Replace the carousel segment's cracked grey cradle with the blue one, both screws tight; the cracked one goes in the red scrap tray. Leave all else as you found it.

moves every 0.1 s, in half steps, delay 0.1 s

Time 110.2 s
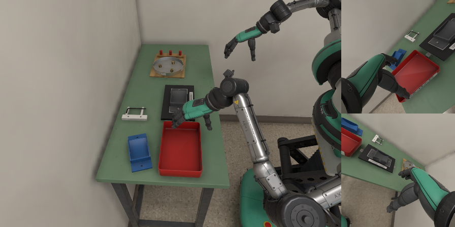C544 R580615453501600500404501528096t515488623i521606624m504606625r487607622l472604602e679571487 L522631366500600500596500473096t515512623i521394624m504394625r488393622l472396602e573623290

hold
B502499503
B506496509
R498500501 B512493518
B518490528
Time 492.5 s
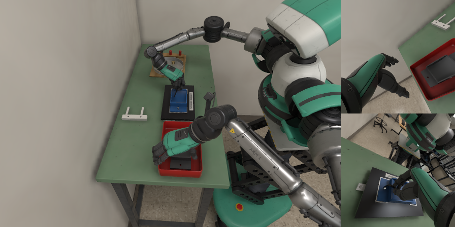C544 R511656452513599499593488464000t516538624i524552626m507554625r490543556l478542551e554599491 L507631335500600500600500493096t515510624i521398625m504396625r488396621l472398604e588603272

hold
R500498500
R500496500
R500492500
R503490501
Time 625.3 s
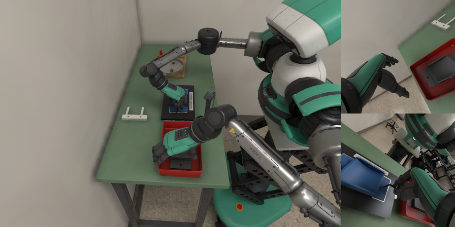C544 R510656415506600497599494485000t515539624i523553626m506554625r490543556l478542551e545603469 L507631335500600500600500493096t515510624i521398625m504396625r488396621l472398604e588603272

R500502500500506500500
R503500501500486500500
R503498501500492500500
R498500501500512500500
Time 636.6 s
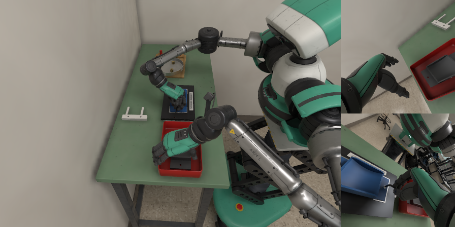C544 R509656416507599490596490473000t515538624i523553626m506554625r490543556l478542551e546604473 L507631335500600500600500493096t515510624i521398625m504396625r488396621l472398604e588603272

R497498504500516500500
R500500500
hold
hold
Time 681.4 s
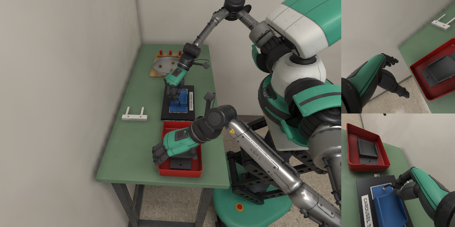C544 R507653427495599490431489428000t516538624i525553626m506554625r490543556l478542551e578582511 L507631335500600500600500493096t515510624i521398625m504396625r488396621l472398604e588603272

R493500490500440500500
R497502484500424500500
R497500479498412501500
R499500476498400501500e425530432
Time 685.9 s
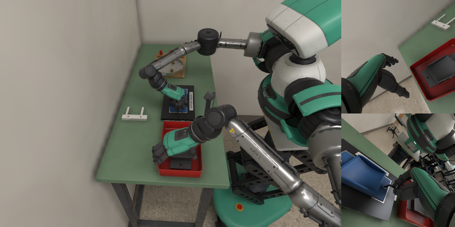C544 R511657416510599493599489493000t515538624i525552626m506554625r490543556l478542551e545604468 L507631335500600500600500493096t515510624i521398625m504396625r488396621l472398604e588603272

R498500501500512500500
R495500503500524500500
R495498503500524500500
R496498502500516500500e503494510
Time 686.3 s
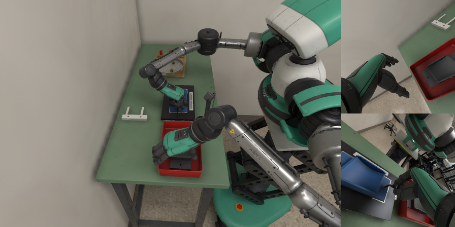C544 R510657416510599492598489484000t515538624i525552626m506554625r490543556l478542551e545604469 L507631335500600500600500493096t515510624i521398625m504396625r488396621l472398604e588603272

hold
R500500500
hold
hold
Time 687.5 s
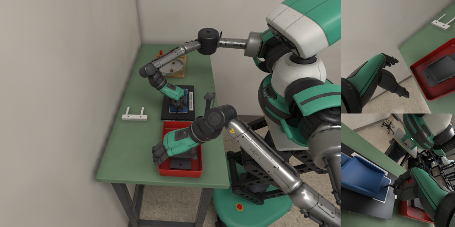C544 R510657416509599492597489480000t515538624i524552625m506554625r490543556l478542551e545604470 L507631335500600500600500493096t515510624i521398625m504396625r488396621l472398604e588603272

hold
hold
R495500504500526500500
R491500504500550500500e513498545
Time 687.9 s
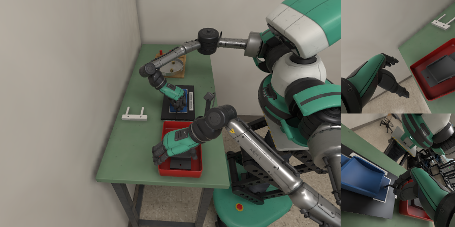C544 R510657416509599492597489478000t515538624i524552625m506554625r490543556l478542551e545604470 L507631335500600500600500493096t515510624i521398625m504396625r488396621l472398604e588603272

R490500507500548500500e512496543
R492498506500536500500
R497500504500522500500
hold
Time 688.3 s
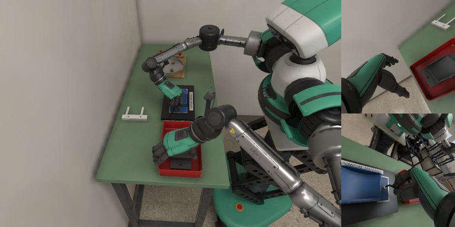C544 R508657417506599490585490448000t515538624i524552626m506554625r490543556l478542551e548604478 L507631335500600500600500493096t515510624i521398625m504396625r488396621l472398604e588603272

R500500500
hold
hold
R495500504500524500500
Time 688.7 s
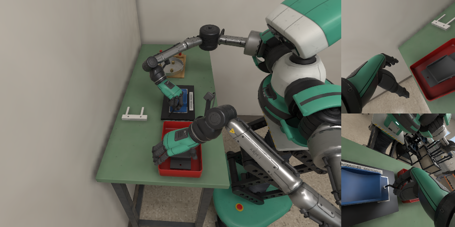C544 R507657417506599490584490447000t515538624i524552626m506554625r490543556l478542551e548604480 L507631335500600500600500493096t515510624i521398625m504396625r488396621l472398604e588603272

R493500508500548500500t504517494m500492496
R494498510497548499500e525496552
R495498509497538499500
R498500505500522500500
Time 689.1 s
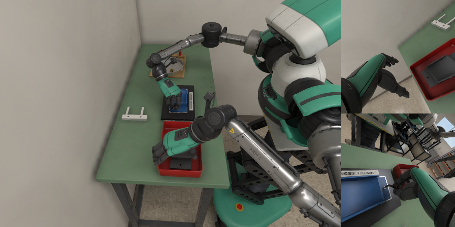C544 R506657418503599488566489426000t515538624i525552626m507554625r490543556l478542551e551604487 L507631335500600500600500493096t515510624i521398625m504396625r488396621l472398604e588603272

hold
hold
hold
hold
R496500506500524500500
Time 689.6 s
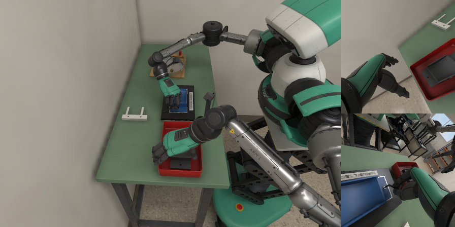C544 R506657418502599488561489421000t515538624i524552626m507554625r490543556l478542551e553604490 L507631335500600500600500493096t515510624i521398625m504396625r488396621l472398604e588603272

R494500512500548500500
R497498512498548501500
R500498509498538501500e526488534
R500500504500522500500e516490519
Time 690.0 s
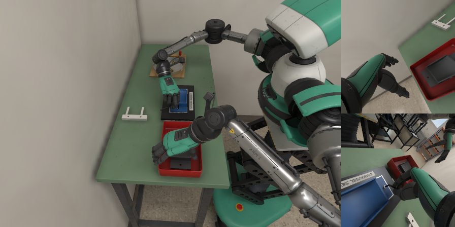C544 R505657420499599488540489409000t516538624i525552626m507554625r490543556l478542551e558604497 L507631335500600500600500493096t515510624i521398625m504396625r488396621l472398604e588603272

hold
hold
hold
hold
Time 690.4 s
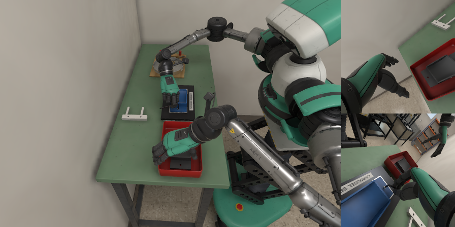C544 R505657420497599488531490405000t516538624i525552626m507554625r490543556l478542551e560602499 L507631335500600500600500493096t515510624i521398625m504396625r488396621l472398604e588603272

R499500507500524500500
R499500512500548500500
R502498513498548501500
R503498510498538501500
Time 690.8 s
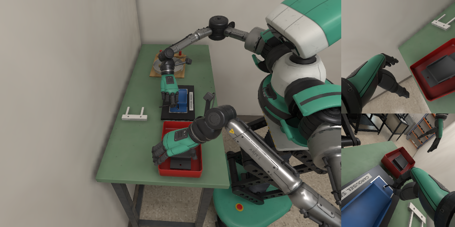C544 R504658421496599489514490401000t516538624i525552626m507554625r490543556l478542551e563602503 L506631335500600500600500493096t515510624i521398625m504396625r488396621l472398604e588603272

R500500504499522498500e516488515
R500500500
R500500500500500500500
hold
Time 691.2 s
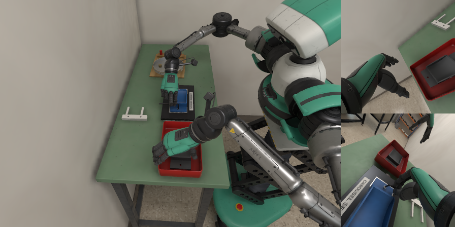C544 R504657423494599489496489401000t516538624i525552626m507554625r490543556l478542551e567600507 L507631335500600500600500493096t515510624i521398625m504396625r488396621l472398604e588603272

hold
hold
R503500505500526500500
R503500512500550500500
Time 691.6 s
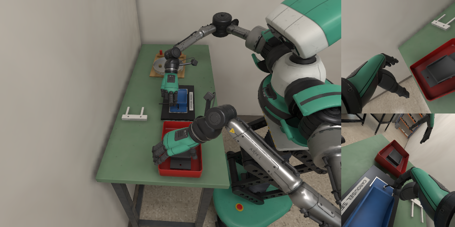C544 R504657423494599489497489401000t516538624i525552626m507553625r490543556l478542551e567600507 L507631335500600500600500493096t515510624i521398625m504396625r488396621l472398604e588603272

R505498511500548500500
R504498509500536500500e519476511
R502500504500520500500e512482507
hold
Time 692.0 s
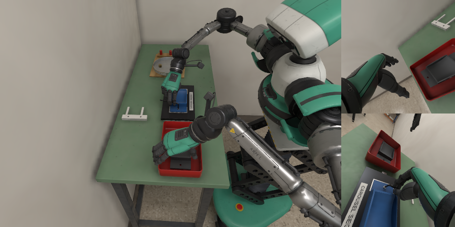C544 R505657425491599492466489407000t516538624i525552626m507553625r490543556l478542551e573596511 L507631335500600500600500493096t515510624i521398625m504396625r488396621l472398604e588603272

hold
hold
R505500506500526500500
R507500510500550500500t504517493i497491496
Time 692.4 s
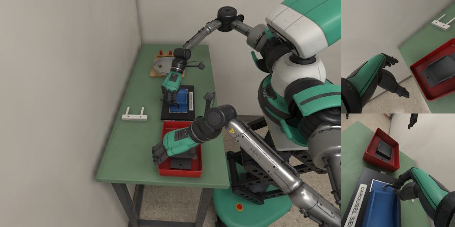C544 R504657425490599492463489408000t516538624i525552626m507553625r490543556l478542551e573595511 L507631335500600500600500493096t515510624i521398625m504396625r488396621l472398604e588603272

R509498509500548500500
R507498505500536500500e509476500
R504500503500520500500e504484498
hold
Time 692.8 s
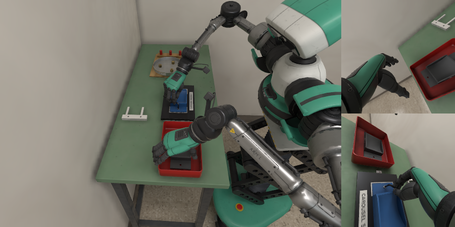C544 R506657427488599496436489424000t516538624i524553626m507553625r490543556l478542551e576589512 L507631335500600500600500493096t515510624i521398625m504396625r488396621l472398604e588603272

hold
hold
R506500504500526500500
R511500508500548500500
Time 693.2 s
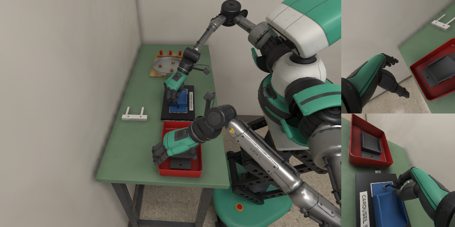C544 R506657427488599496434489426000t516538624i524553626m507553625r490543556l478542551e577588512 L507631335500600500600500493096t515510624i521398625m504396625r488396621l472398604e588603272

R510500506500548500500
R506500504500538500500
R503498501500522500500
hold
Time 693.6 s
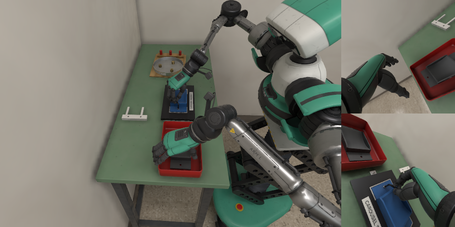C544 R507657429488599500414489451000t516538624i524553626m507553625r490543556l478542551e576589512 L507631335500600500600500493096t515510624i521398625m504396625r488396621l472398604e588603272

hold
R506500504500524500500
R512500506500548500500
R512498503500550500500e474494479
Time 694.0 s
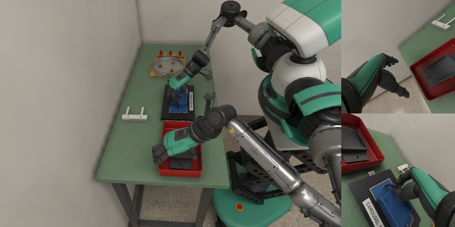C544 R508657429488599501409490459000t517538624i524553626m507553625r490543556l478542551e575589511 L507631335500600500600500493096t515510624i521398625m504396625r488396621l472398604e588603272

R509498500500538500500e476490478
R504498500500520500500e487490486
hold
hold
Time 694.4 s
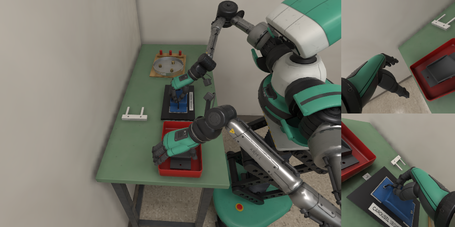C544 R510657430488599504402489486000t516538624i524553626m507554625r490543556l478542551e571588508 L507632335500600500600500493096t515510624i521398625m504396625r488396621l472398604e588603272

hold
hold
R507500501500526500500
R512500501500548500500
R511500499502548499500
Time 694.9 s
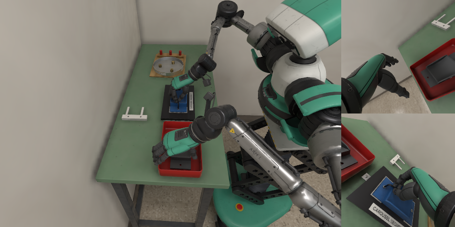C544 R510657430489599505401489494000t517538624i524553626m507554625r490543556l478542551e570587506 L507631335500600500600500493096t515510624i521398625m504396625r488396621l472398604e588603272

R508500498502536499500t502517494i497491497
R506500499500520500500
hold
hold
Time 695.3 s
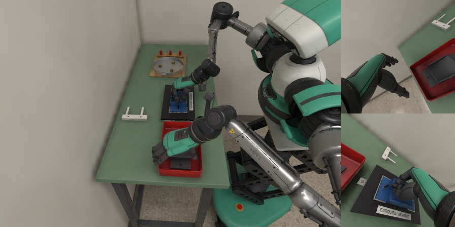C544 R512657430490599508403489520000t516539624i523553626m507554625r490543556l478542551e564587500 L506631335500600500600500493096t515510624i521398625m504396625r488396621l472398604e588603272

hold
hold
R506500499500526500500e479490475
R512500497499550498500
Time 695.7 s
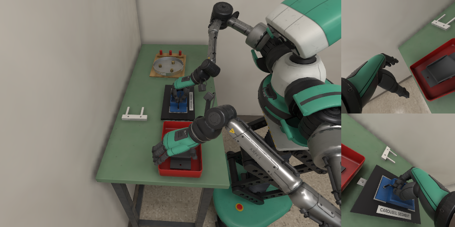C544 R512657430491599508405489528000t516539624i523553626m508554626r490543556l478542551e562586498 L507631335500600500600500493096t515510624i521398625m504396625r488396621l472398604e588603272

R511498495502548499500t503516494i499492497m498491495
R509500496502536499500
R508500498500520500500
Rm499489494
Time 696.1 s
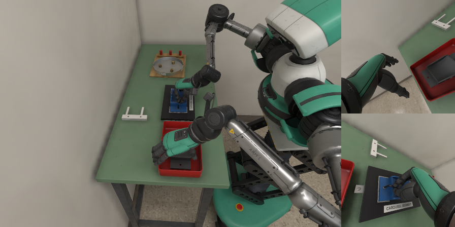C544 R514657429494599511415489552000t515539624i524553626m507555626r490543556l478542551e557586491 L506631335500600500600500493096t515510624i521398625m504396625r488396621l472398604e588603272

hold
hold
R505500497501524497500
R510500493499548498500e474492446
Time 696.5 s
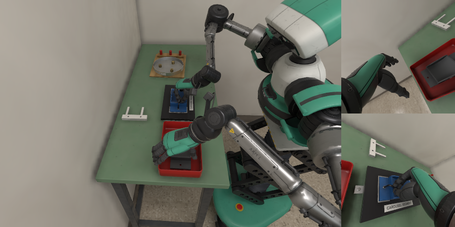C544 R514657429494599511417489555000t516539624i524553626m507555626r490543556l478542551e556587490 L506631335500600500600500493096t515510624i521398625m504396625r488396621l472398604e588603272

R511500490499548498500e478478446
R509500491502536499500e485476456
R506500495502520499500e493486472
hold
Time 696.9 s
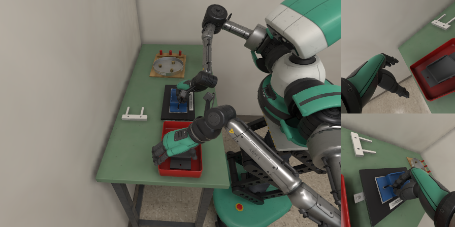C544 R516657428498599513438489578000t515539624i524553626m508556626r490543556l478542551e552584481 L506631335500600500600500493096t515510624i521398625m504396625r488396621l472398604e588603272

hold
hold
R506498495499498498500
R509498491499496498500
R509498491500494500500
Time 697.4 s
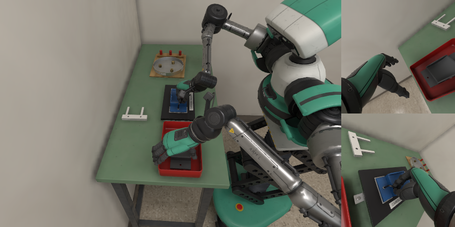C544 R516657428498599513439489578000t516540624i525553626m508556626r490543556l478542551e552583479 L506631335500600500600500493096t515510624i521398625m504396625r488396621l472398604e588603272

R509498491t503514495i497490496m498487494
hold
R508500494497498499500
hold
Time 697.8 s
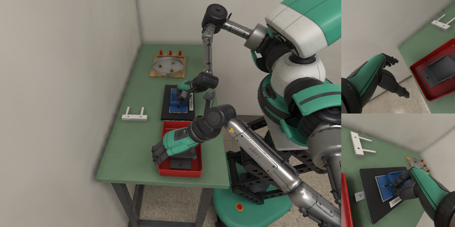C544 R516657427498599513437488577000t516541624i525555626m508556626r490543556l478542551e551583479 L506631335500600500600500493096t515510624i521398625m504396625r488396621l472398604e588603272

hold
R507498492499502498500e500490491
R508498489499506498500t502512495i496488495m498487493e498486483
R510500488500506500500e498486483
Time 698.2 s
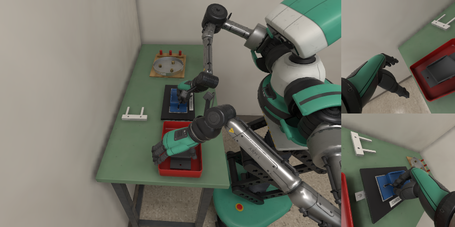C544 R517657427498599512438489578000t517541624i525555627m508556626r490543556l478542551e552582478 L506631335500600500600500493096t515510624i521398625m504396625r488396621l472398604e588603272

R509500491500506500500e499486485
R507498492
hold
hold
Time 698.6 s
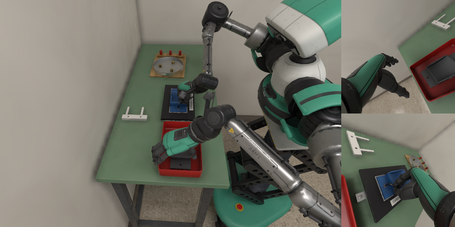C544 R517657426498599513442488581000t517541623i523556626m507556626r490543556l478542551e551579476 L506631335500600500600500493096t515510624i521398625m504396625r488396621l472398604e588603272

hold
R505500496t501511496i498487495
R504500498499500498500
R502498499
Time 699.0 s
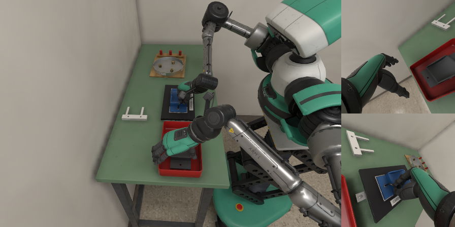C544 R517657426498599513442488581000t517541624i524555626m507556625r490543556l478542551e551580476 L506631335500600500600500493096t515510624i521398625m504396625r488396621l472398604e588603272

R500500500
R501500502498500501500
R499500503t501513495i498490496
R497500504500494500500
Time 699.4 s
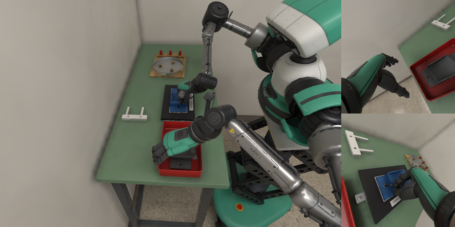C544 R517657427498599512443489581000t516539624i524554626m507554625r490543556l478542551e552580476 L507631335500600500600500493096t515510624i521398625m504396625r488396621l472398604e588603272

R497500504499486498500
R497500504500486500500
R497500504500490500500
R499500503500494500500t502515494i498492497m499491495
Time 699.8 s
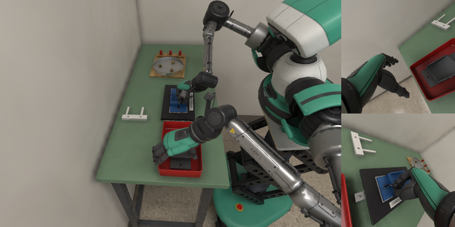C544 R516657428498599512436489576000t516538624i524553625m507553625r490543556l478542551e552579478 L507631335500600500600500493096t515510624i521398625m504396625r488396621l472398604e588603272

hold
R500498500
hold
hold
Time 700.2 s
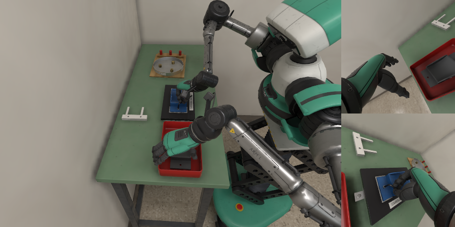C544 R516657428498599512435489575000t516538624i525553625m508553625r490543556l478542551e553579479 L507631335500600500600500493096t515510624i521398625m504396625r488396621l472398604e588603272

hold
R499500503500492500500
R499500503500488500500
R502500499500506500500
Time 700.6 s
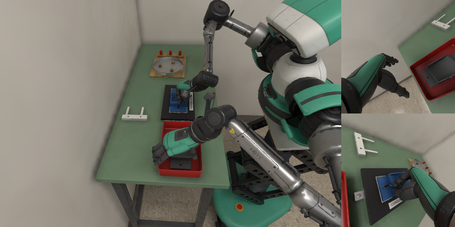C544 R516657428497599512432489573000t516538624i525553625m508553624r490543556l478542551e553579480 L507631335500600500600500493096t515510624i521398625m504396625r488396621l472398604e588603272

R505498496500520500500
R501498497500504500500
R497498504500484500500
R499498503500494500500
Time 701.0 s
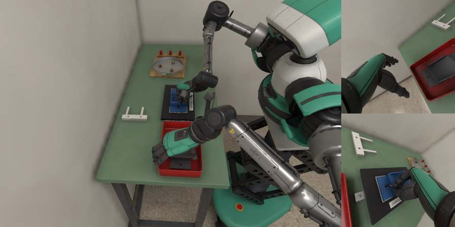C544 R516657427498599512434489575000t516538624i525553626m508553624r490543556l478542551e553580479 L506631335500600500600500493096t515510624i521398625m504396625r488396621l472398604e588603272

R504498498500514500500e495498485
R502498499500508500500
R498498501500492500500
hold
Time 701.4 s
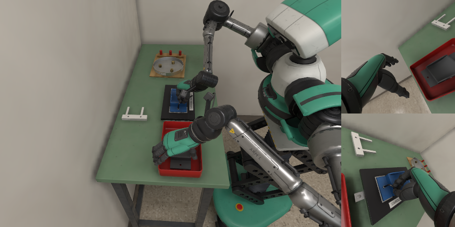C544 R516657428498599512435489576000t516538624i525553625m508553624r490543556l478542551e553579479 L506631335500600500600500493096t515510624i521398625m504396625r488396621l472398604e588603272

R501498502500500500500
R502498499500504500500
hold
hold
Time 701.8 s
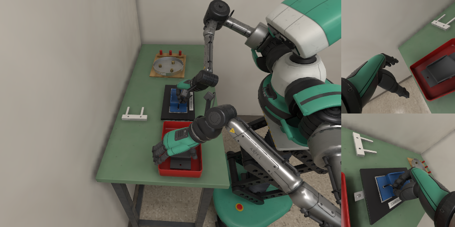C544 R516657428498599512435489575000t516538624i525553626m508553624r490543556l478542551e553579479 L507631335500600500600500493096t515510624i521398625m504396625r488396621l472398604e588603272

hold
R499498503500494500500
R499498503500492500500
R500498500500504500500
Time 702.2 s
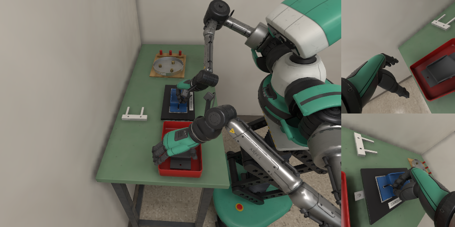C544 R516657428498599512433490573000t516538624i525553626m508553624r490543556l478542551e553579480 L507631335500600500600500493096t515510624i521398625m504396625r488396621l472398604e588603272

R504498498500516500500
R501496497500508500500
R500496500500492500500
hold
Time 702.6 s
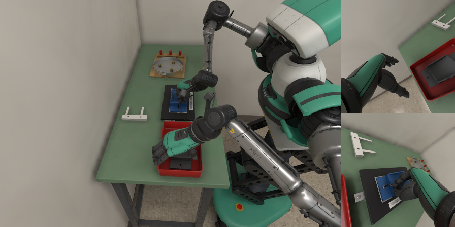C544 R516656427498599512436490576000t516538624i525553626m508553624r490543556l478542551e553579479 L506631335500600500600500493096t515510624i521398625m504396625r488396621l472398604e588603272

R501498502500500500500
Rt502516494i497493497m498492496
hold
hold
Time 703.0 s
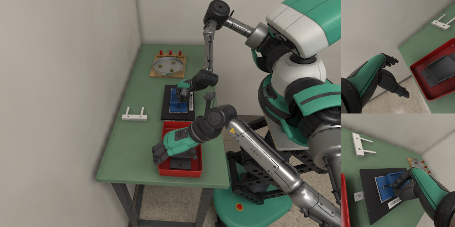C544 R516656428498599512435490575000t516538624i524553626m507553624r490543556l478542551e553579480 L507631335500600500600500493096t515510624i521398625m504396625r488396621l472398604e588603272

hold
hold
R501496502
R500494500
